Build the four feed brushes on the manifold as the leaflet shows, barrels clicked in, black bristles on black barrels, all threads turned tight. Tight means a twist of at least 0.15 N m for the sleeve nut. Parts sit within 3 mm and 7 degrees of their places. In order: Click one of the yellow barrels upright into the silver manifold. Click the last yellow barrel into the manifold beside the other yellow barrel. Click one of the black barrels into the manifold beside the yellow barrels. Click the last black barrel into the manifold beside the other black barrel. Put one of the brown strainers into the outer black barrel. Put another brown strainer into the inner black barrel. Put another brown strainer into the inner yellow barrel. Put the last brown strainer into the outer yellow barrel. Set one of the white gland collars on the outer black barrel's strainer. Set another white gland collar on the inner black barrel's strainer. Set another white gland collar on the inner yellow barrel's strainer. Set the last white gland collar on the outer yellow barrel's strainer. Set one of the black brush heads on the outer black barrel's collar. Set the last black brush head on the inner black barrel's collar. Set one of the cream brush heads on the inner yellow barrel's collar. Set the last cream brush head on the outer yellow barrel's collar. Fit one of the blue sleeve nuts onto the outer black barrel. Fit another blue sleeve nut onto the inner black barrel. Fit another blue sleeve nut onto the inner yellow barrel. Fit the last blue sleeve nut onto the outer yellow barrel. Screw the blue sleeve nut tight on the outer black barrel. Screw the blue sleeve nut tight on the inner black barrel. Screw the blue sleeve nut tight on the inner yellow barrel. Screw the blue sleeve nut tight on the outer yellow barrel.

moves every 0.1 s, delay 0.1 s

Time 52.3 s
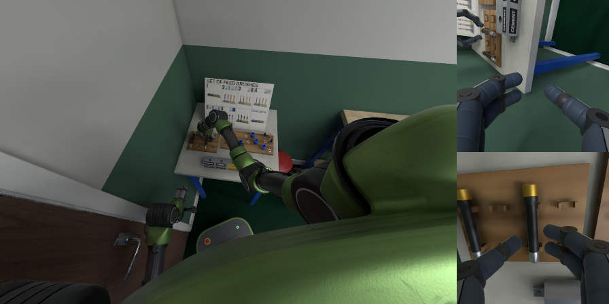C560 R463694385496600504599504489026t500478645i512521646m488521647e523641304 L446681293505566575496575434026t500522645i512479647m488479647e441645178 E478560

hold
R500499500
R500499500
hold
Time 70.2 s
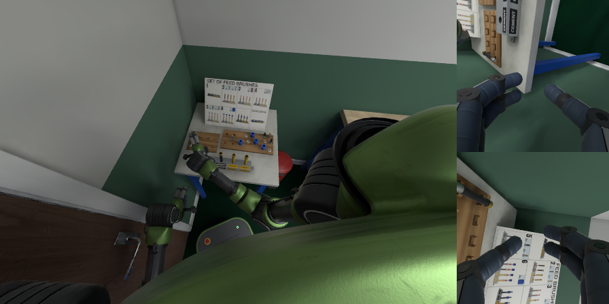C560 R452669369473520594485403516025t500479645i512520646m488521647e534653269 L446681294505566575496575434026t500522645i512479647m488479647e441645179 E478560

R489515515477526532500
R489516516475527531500
R489516516474527531500
R489515516474528530500
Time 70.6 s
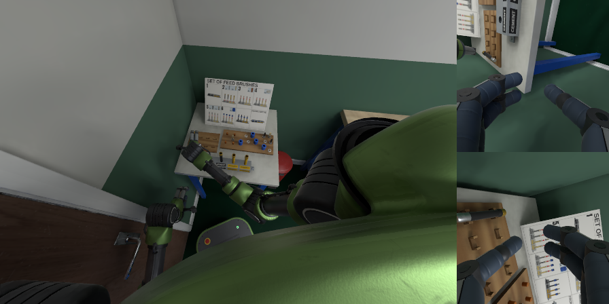C560 R449675374491539592527413540025t500479645i512520646m488521647e526651276 L446681294505566575496575434026t500522645i512479647m488479647e441645179 E478560

R489515517473529529500
R489515517472529528500
R490515517472529527500
R491514517471529526500
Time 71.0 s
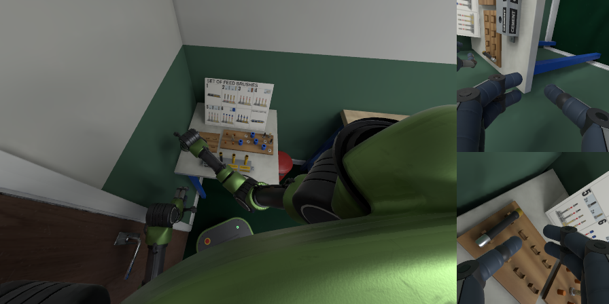C560 R446681379502564576566442547025t500478645i512520646m488521647e518647286 L446681294505566575496575434026t500522645i512479647m488479647e441645179 E478560

R491514516470530524500
R492514516469530523500
R493515515469530522500
R494515515469530522500
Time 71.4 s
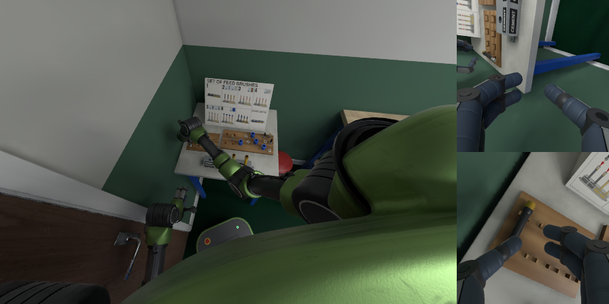C560 R443687384504587549592478533025t500478645i512520646m488521647e513641298 L446681294505566575496575434026t500522645i512479647m488479647e441645179 E478560

R495514514469530520500
R496513512471528518500
R496511509473526515500
R497510506478521512500
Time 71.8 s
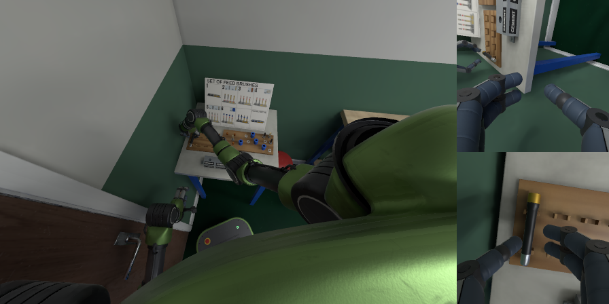C560 R440692388495598516600505504025t500478645i512520646m488521647e511634309 L446681293505566575496575434026t500522645i512479647m488479647e441645178 E478560

R497507504482517509500
R499504502489511506500
hold
hold
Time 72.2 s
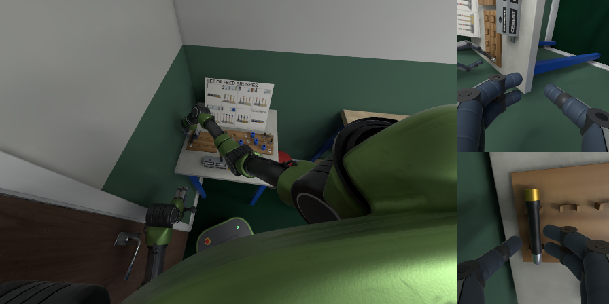C560 R440694388488599502598512488025t500478645i512520646m488521647e511630313 L446681293505566575496575434026t500522645i512479647m488479647e441645178 E478560

hold
hold
hold
R500509499500499500500
R500517499
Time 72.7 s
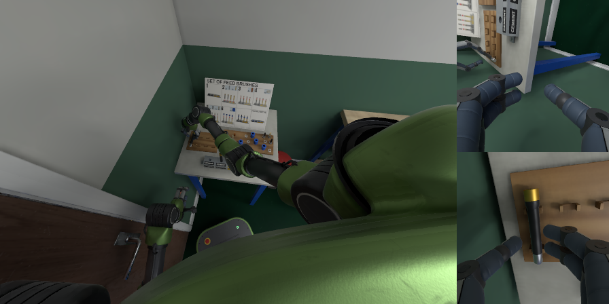C560 R440695389488599502598512487025t500478645i512520646m488521647e511630314 L446681293505566575496575434026t500522645i512479647m488479647e441645178 E478560

R500521499
R501520500
R501513500
hold
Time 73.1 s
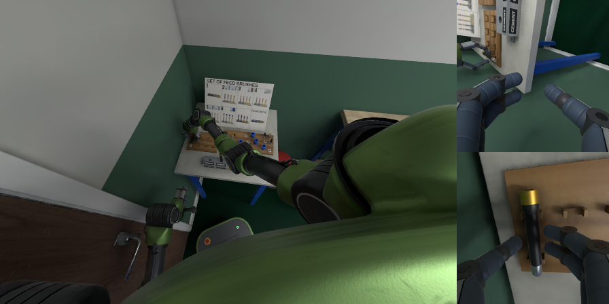C560 R439701389488599501599512488025t500478645i512520646m488521647e510629315 L446681293505566575496575434026t500522645i512479647m488479647e441645178 E478560

hold
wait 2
Rt500504500i500496500m500495500
hold
Ri500496500m500495500
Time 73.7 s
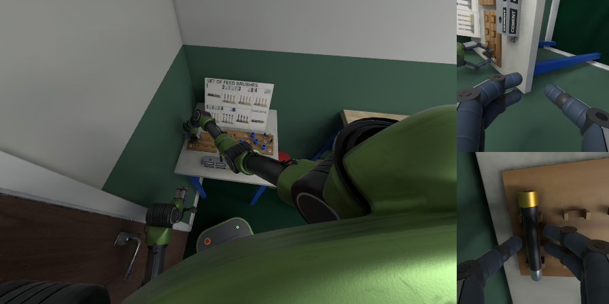C560 R439702389488599501598512488021t500480645i512519646m488519647e510628315 L446681293505566575496575434026t500522645i512479647m488479647e441645178 E478560

Rt500504501i500496501m500495500
Rt500504501i500496501m500495500
Rt500504500i500495500m500494500
Rt500500499i500493499m500499499
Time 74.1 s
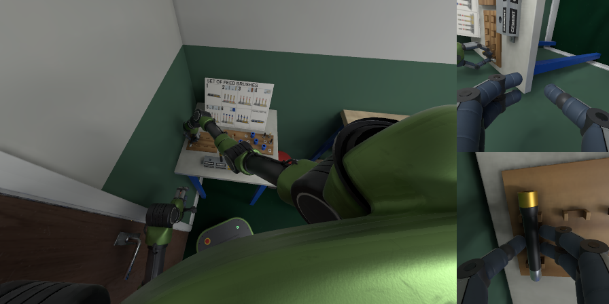C560 R439702389488599501598512488013t500484646i512515647m488514647e510628315 L446681293505566575496575434026t500522645i512479647m488479647e441645178 E478560

Rt500508497i500494498m500494498
Rt500521490i500486493m500485493
Rt500532482i500477488m500476488
R500494499t500533480i500474486m500473486
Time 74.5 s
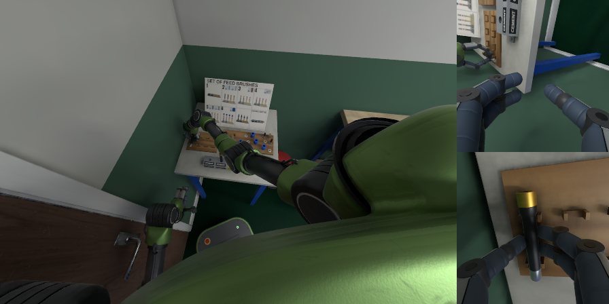C560 R439702389488599501599512488010t500486645i512513647m488513647e510628315 L446681293505566575496575434026t500522645i512479647m488479647e441645178 E478560

R501485499
R501479497506497498500t500531482
R503478494515491495500
R504481489525485492500
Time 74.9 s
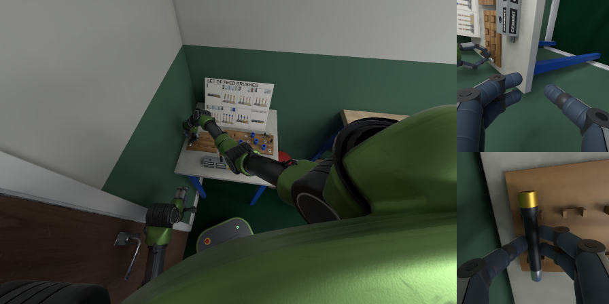C560 R439698389489599505599512490009t500487644i512513647m488513647e511632312 L446681293505566575496575434026t500522645i512479647m488479647e441645178 E478560

R507484484532480489500
R508485480536478487500
R510486478538477485500
R511487476538476484500
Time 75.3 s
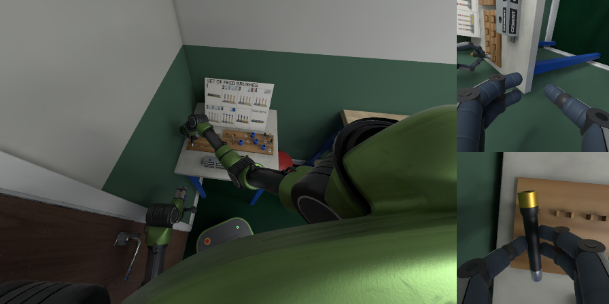C560 R442693385496593537599499514009t500487644i512513647m488513647e516642296 L446681293505566575496575434026t500522645i512479647m488479647e441645178 E478560

R513489475538476483500
R514490473537476481500
R514490473536476480500
R514490472535475479500
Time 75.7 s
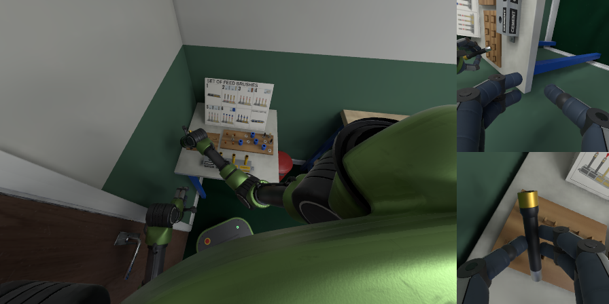C560 R446689378497569572589469533009t500487644i512513647m488513647e525650280 L446681294505566575496575434026t500522645i512479647m488479647e441645179 E478560

R514491473534475478500
R515491473533475476500
R515491473533476475500
R515491473532476474500
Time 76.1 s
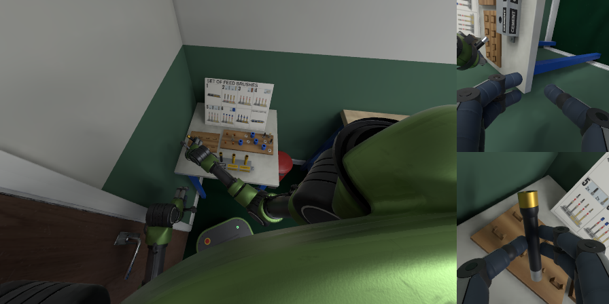C560 R450685370487539591566435537009t500487644i512513647m488513647e536653268 L446681294505566575496575434026t500522645i512479647m488479647e441645179 E478560

R515491473531476473500
R515491474530476471500
R515491475530477470500
R514491476529478469500t500530483i500473486m500472485
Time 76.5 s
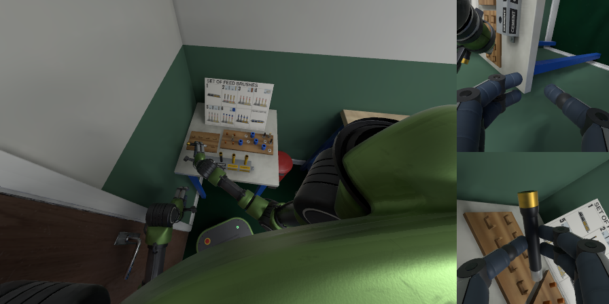C560 R454682361469512594532408523009t500487644i512513647m488513647e547654260 L446681294505566575496575434026t500522645i512479647m488479647e441645179 E478560

R513491476528478469500
R513491477528479468500
R512491478528480467500
R512491479528481466500
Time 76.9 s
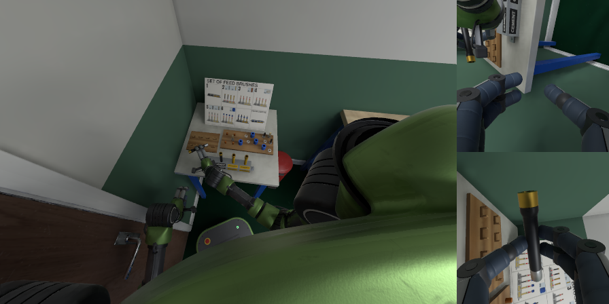C560 R458678354448498585495400494009t500487644i512513647m488513647e556653253 L446681294505566575496575434026t500522645i512479647m488479647e441645179 E478560

R511490480527481466500
R510491481527482465500
R509492483527483465500
R508493484527484464500
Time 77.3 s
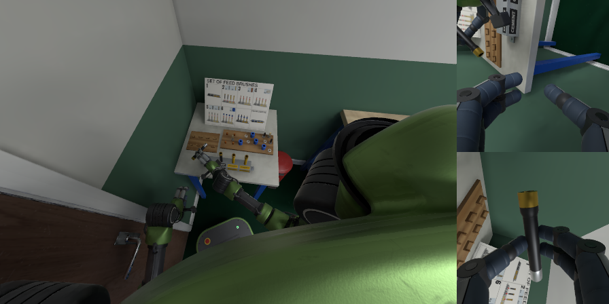C560 R461675347430498571463416461009t500487644i512513647m488513647e562651248 L446681294505566575496575434026t500522645i512479647m488479647e441645179 E478560

R507493487527484464500
R507493489527485464500
R507494492528486464500
R506495494528487464500
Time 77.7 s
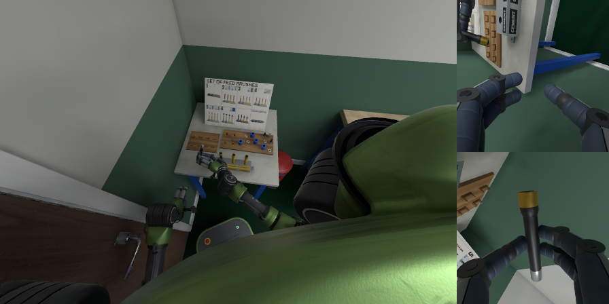C560 R463673342419510558445452431009t500487644i512513647m488513647e566650245 L446681294505566575496575434026t500522645i512479647m488479647e441645179 E478560

R505497497528487464500
R504498498527487464500
R504498499527488463500
R503498499523491469500
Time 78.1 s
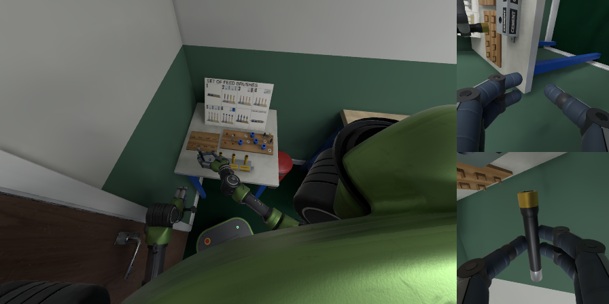C560 R464673341418527551447500415009t500487644i512513647m488513647e567650243 L446681294505566575496575434026t500522645i512479647m488479647e441645179 E478560

R502499500515494481500
hold
hold
hold
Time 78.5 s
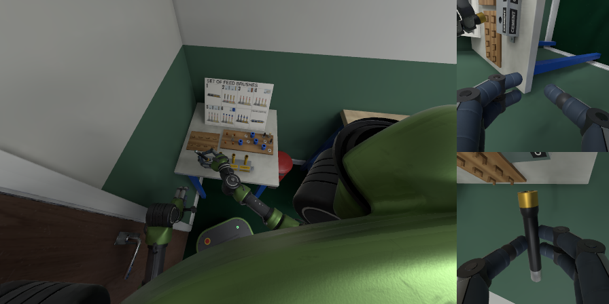C560 R465673341422536551456525414009t500487644i512513647m488513647e567649243 L446681294505566575496575434026t500522645i512479647m488479647e441645179 E478560

hold
R501500500509497488500
R502500501518494476500
R502499502524491467500
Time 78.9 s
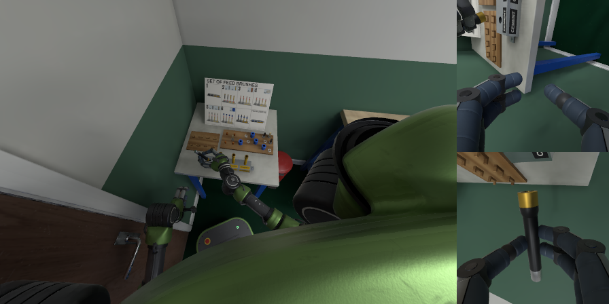C560 R465673341423538551459532415009t500487644i512513647m488513647e567649243 L446681294505566575496575434026t500522645i512479647m488479647e441645179 E478560

R502500502527491464500t500529484i500473485
R502500502527491463500
R501501502528491462500
R501502503528491462500
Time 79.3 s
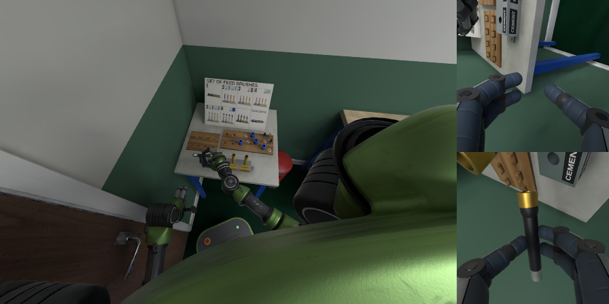C560 R466674342436551557489567427009t500487644i512513646m488513646e567650244 L446681294505566575496575434026t500522645i512479647m488479647e441645179 E478560

R501503503528492462500
R501503503528492462500
R501503503528493463500
R501503503528493463500
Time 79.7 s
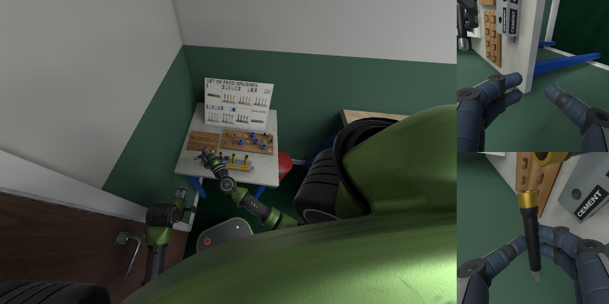C560 R467675343454555570528583453009t500487644i512513646m488513646e566650246 L446681294505566575496575434026t500522645i512479647m488479647e441645179 E478560

R500505503528494463500
R500505503528494462500
R501506502529495462500
R502506502529495462500
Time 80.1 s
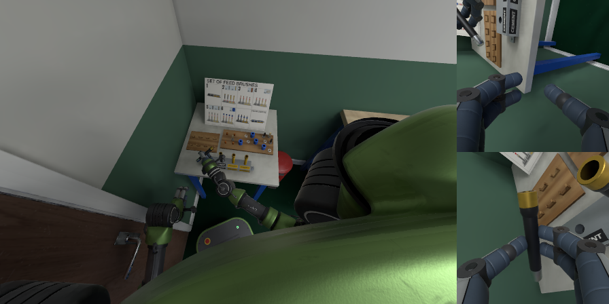C560 R467676345471546584565574482009t500487644i512513646m488513646e565651248 L446681294505566575496575434026t500522645i512479647m488479647e441645179 E478560

R502507502529496463500
R503508503529497464500
R504509503528497464500
R505509503526498467500
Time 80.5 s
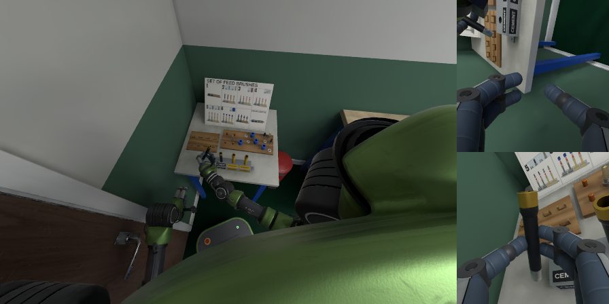C560 R468678346483526595591542505009t500487644i512513646m488513646e564651249 L446681294505566575496575434026t500522645i512479647m488479647e441645179 E478560

R506508503523499471500
R506507502519499476500m500471484
R505506502515500482500
R503504501509500488500
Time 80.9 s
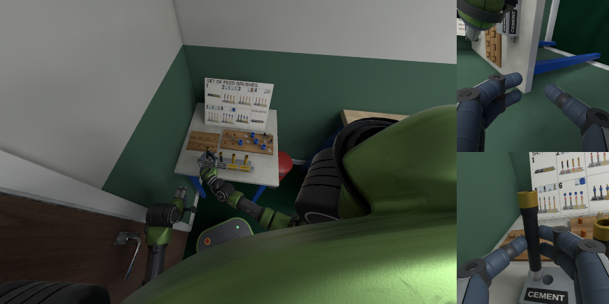C560 R470681347487505599599508513009t500486644i512513646m488513646e563651249 L446681294505566575496575434026t500522645i512479647m488479647e441645179 E478560

hold
hold
hold
hold
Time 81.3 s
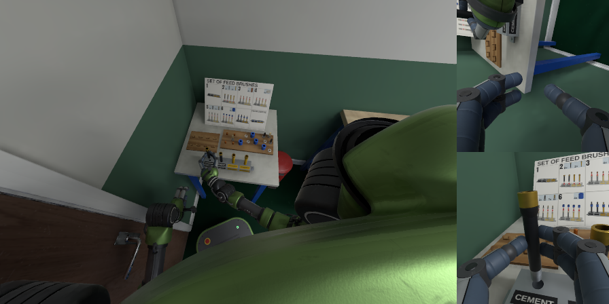C560 R471681348487501599599500513009t500486644i512513646m488513646e562652249 L446681294505566575496575434026t500522645i512479647m488479647e441645179 E478560

R501502500
R501506500501500501500
R501509500
R500511500
R500511500
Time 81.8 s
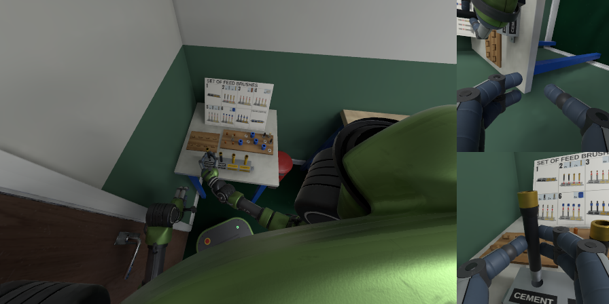C560 R471683348487500599599500513009t500486644i512513646m488513646e562652250 L446681294505566575496575434026t500522645i512479647m488479647e441645179 E478560

R500511499
R501508499
hold
hold
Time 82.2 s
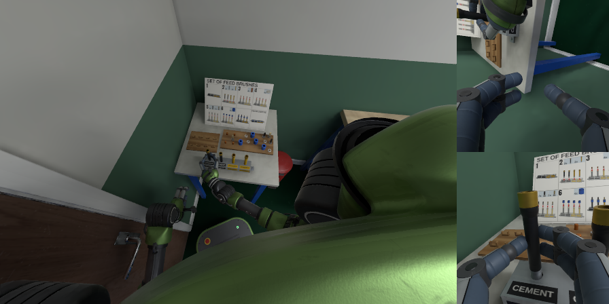C560 R471687348487500599599500513009t500486644i512512646m488513646e561652251 L446681294505566575496575434026t500522645i512479647m488479647e441645179 E478560

Rt500528485i500473485
hold
hold
R500505500
R500509500
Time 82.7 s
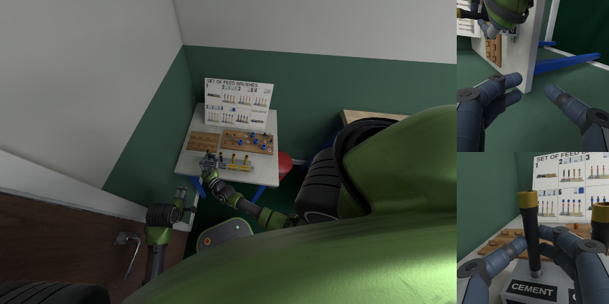C560 R471687348487499599599500513009t500486644i512512646m488512646e561652251 L446681294505566575496575434026t500522645i512479647m488479647e441645179 E478560

R500513500
R501517499
R500515500
R501516499
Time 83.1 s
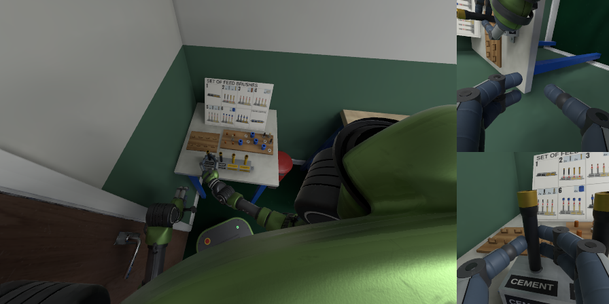C560 R470690348487498599599501513009t500486644i512512646m488513646e559652252 L446681294505566575496575434026t500522645i512479647m488479647e440645179 E478560

R501513499t500531481i500474487m500474487
R501507500
R501503500
R501501499
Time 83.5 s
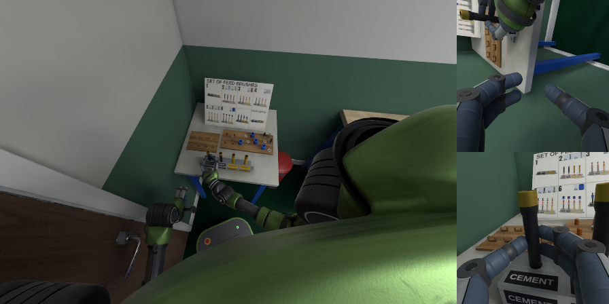C560 R470691348487499599599501513009t500487644i512513646m488513646e558653252 L446681294505566575496575434026t500522645i512479647m488479647e440645179 E478560

R501499499
R501497499
hold
R501497499
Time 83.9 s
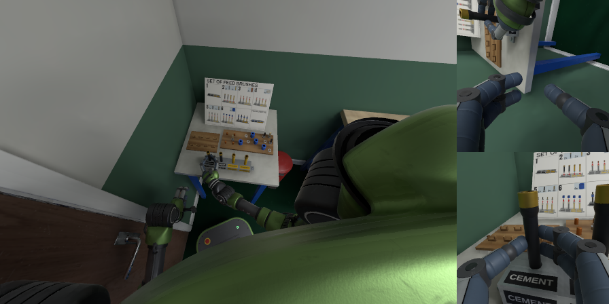C560 R471691348487500599599500513009t500487644i512513647m488513647e559652251 L446681294505566575496575434026t500522645i512479647m488479647e441645179 E478560

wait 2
Rt500524487i500480490m500480490
Rt500509497i500493498m500493498
Rt500499500i500501500m500501500
Rt500498500i500502500m500502500
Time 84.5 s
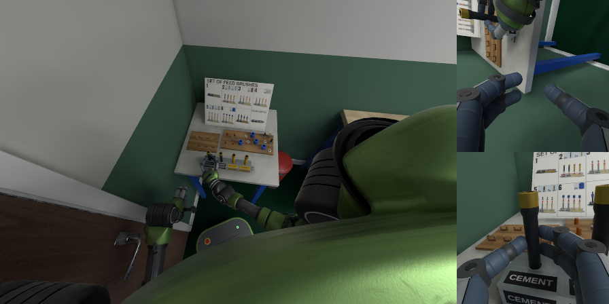C560 R471690348487500599599500513012t500485645i512514647m488514647e560652251 L446681294505566575496575434026t500522645i512479647m488479647e441645179 E478560

Rt500497500i500503500m500503500
Rt500497500i500503500m500504500
R501500493t500494500i500506499m500506499
R502501486t500496501i500505500m500505500
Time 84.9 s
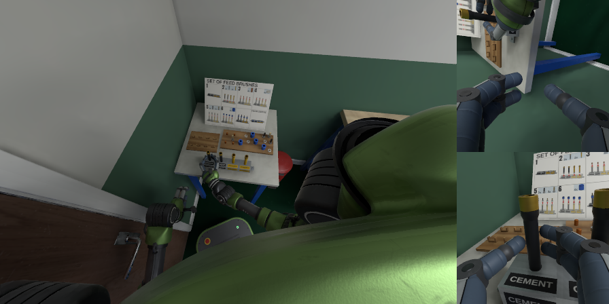C560 R471690347487500599599501513020t500481645i512518647m488518647e560652251 L446681294505566575496575434026t500522645i512479647m488479647e441645179 E478560

R503500473i500503500m500503500
R505498464499500501500
R507490460493500507500
R507479463486500515500
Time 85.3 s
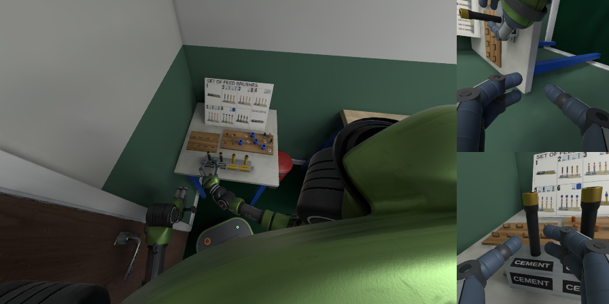C560 R472689337487501599599503513025t500478646i512521647m488521647e567651251 L446681294505566575496575434026t500522645i512479647m488479647e441645179 E478560

R507464471481501524500
R506452479477502530500
R506445485476504533500
R506442488476504533500
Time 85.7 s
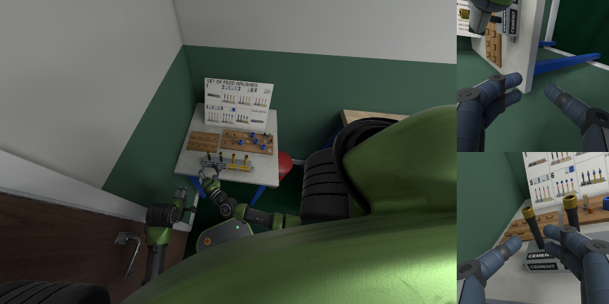C560 R474676329486521597594535506025t500478646i512521647m488521647e577647251 L446681294505566575496575434026t500522645i512479647m488479647e440645179 E478560

R505446490478504531500
R504451491481504528500
R503460493485503522500
R503469494488503517500
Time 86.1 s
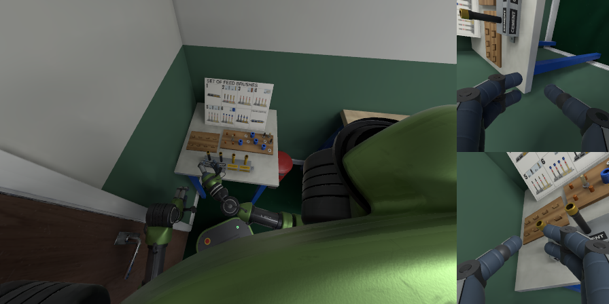C560 R475660326480538590577563491025t500478646i512521647m488521647e583645251 L446681294505566575496575434026t500522645i512479647m488479647e440645179 E478560

R502481496493502511500
R501490498496501506500
hold
hold
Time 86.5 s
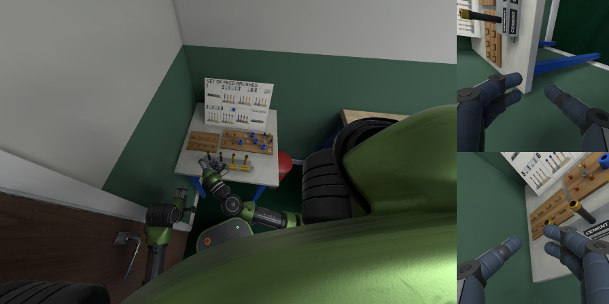C560 R476655325478542588571569485025t500478646i512521647m488521647e584645251 L446681294505566575496575434026t500522645i512479647m488479647e440645179 E478560

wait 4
R500500500
hold
hold
R500498500 L500498500
R500492500e500492500 L500492500e500492500
R500483500e500483500 L500483500e500483500
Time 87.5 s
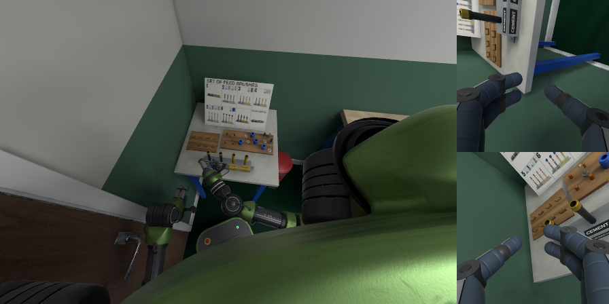C560 R476655325478542588571569485025t500478646i512521647m488521647e584645251 L446681294505566575496575434026t500522645i512479647m488479647e441645179 E478560

R500474500e500475500 L500473499e500475500
R500467499e500473500 L500467499e500473501
R500467499e500473500 L500467499e500473501
R500470499e500473500 L500471500e500473501
